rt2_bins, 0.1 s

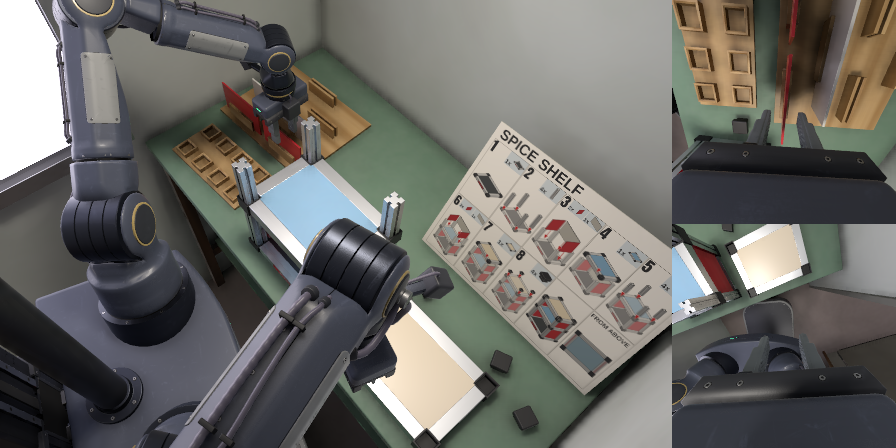R 303 -170 1144, 0 0 -100, 1 -100 0, 42. L 424 424 880, 0 0 -100, 94 33 0, 37. Base. Camera 211 -342 1746, 22 49 -85, 92 -40 0

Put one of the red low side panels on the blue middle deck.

0 128 128 128 128 128 128 157 128 128 121 128 128 128 192 128 128 128
